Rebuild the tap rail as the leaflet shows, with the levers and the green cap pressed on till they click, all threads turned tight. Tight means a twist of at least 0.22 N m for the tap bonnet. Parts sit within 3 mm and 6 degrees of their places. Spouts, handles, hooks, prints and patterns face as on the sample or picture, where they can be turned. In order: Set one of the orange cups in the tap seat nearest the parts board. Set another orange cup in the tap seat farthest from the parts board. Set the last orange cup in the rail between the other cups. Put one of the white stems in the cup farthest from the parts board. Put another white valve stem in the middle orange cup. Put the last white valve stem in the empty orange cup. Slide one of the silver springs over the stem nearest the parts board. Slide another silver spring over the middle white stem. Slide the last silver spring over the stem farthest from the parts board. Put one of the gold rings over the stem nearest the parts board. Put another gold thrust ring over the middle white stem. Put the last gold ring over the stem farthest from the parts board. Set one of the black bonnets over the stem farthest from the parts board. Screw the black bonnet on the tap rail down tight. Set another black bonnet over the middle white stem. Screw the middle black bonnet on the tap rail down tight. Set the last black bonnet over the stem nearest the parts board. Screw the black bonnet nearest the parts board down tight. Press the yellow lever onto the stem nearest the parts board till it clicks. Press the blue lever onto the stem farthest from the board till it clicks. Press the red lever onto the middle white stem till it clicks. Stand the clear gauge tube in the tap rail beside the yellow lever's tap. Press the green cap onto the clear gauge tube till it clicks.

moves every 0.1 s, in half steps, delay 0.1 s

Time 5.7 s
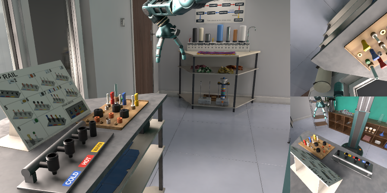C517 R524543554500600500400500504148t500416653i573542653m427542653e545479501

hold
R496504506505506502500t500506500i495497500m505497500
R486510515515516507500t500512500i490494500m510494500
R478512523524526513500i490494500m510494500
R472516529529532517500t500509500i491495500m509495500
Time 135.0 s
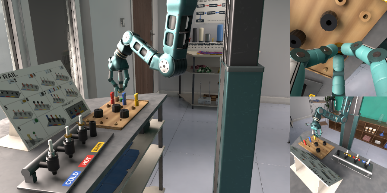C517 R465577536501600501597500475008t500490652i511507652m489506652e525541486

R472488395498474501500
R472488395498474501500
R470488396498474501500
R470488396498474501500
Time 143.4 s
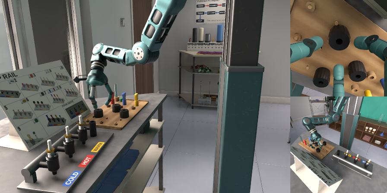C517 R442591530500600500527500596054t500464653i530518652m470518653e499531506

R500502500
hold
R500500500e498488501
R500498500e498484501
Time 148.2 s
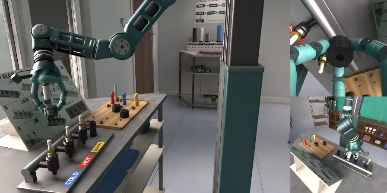C517 R419567442500600500468500595036t500475652i524514652m477513652e477520469

R525472401500482500500
R527472402500482500500
R531474404500482500500
R534476410498484501500
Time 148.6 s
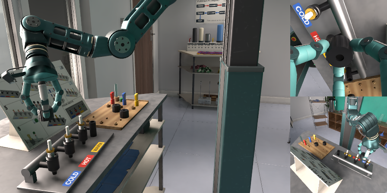C517 R425561420500600501456499590036t500475652i524514652m477513652e477517458

R528478429497488499500
R522486452499490498500
R512492476
hold
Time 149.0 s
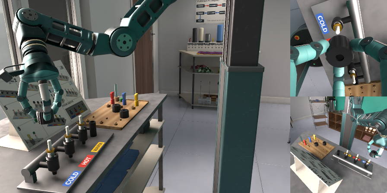C517 R430557408500600501449500586036t500475652i524514652m477513652e478515452

hold
hold
hold
R502526499
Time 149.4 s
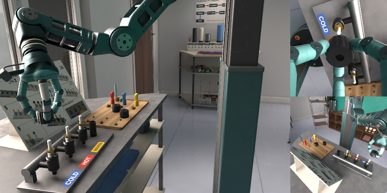C517 R430557408500600500449500586036t500475652i524514652m477513652e478515452

R504550498499500503500
R502560499t500515494i481490491m519489491
R500556500
R500546500
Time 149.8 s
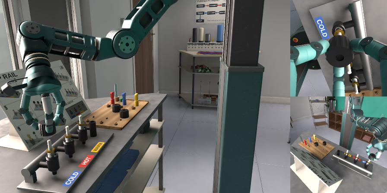C517 R430569408499600500449500586036t500475652i524514652m477513652e480517453

R500536500i481490491
R500532500i481490491
R500530500i481490491
R500524500i481490491
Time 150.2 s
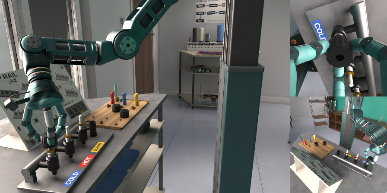C517 R430577408499600500449500586036t500475652i524514652m477513652e480518453

R500516500
R500510500
R500508500
R500506500
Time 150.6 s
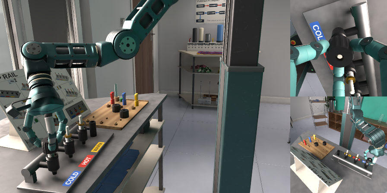C517 R430580408499600500449500586036t500475652i524514652m477513652e480517453

hold
hold
hold
R501504502
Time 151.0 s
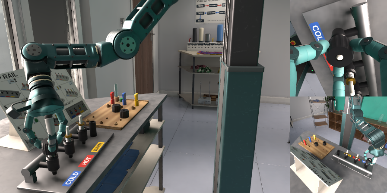C517 R430580408499600500449500586036t500475652i524514652m477513652e480517453

R503510501
R503514501
R500514500
R500512500
